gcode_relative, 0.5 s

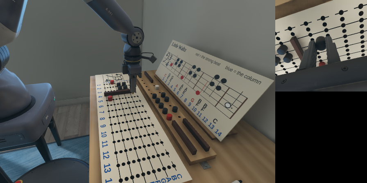R 504 73 66, 0 0 -100, -2 -100 0, 20. Base. Camera 359 -481 383, 25 83 -50, 96 -28 1

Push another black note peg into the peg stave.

G91 G1 X-38.5 Y-11.5 Z-26.5 A0.0 B0.0 C0.0 S0.0
